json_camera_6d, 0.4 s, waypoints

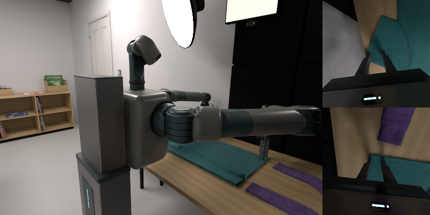R 578 273 1031, 0 97 22, -76 15 -64, 40. L 342 172 1469, 0 97 22, -76 15 -64, 42. Base. Camera 512, 0 -97 -22
{"right": {"position": [0.578, 0.273, 1.031], "rotation": [0.652, 0.169, -0.739, -0.758, 0.145, -0.636], "gripper": 0.040}, "left": {"position": [0.342, 0.172, 1.469], "rotation": [0.652, 0.167, -0.739, -0.758, 0.147, -0.635], "gripper": 0.042}, "base": [0.000, 0.000, 0.000]}

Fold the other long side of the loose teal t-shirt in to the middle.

{"right": {"position": [0.578, 0.280, 1.033], "rotation": [0.652, 0.169, -0.739, -0.758, 0.145, -0.636], "gripper": 0.040}, "left": {"position": [0.342, 0.178, 1.470], "rotation": [0.652, 0.167, -0.740, -0.758, 0.147, -0.635], "gripper": 0.042}, "base": [0.000, 0.000, 0.000]}
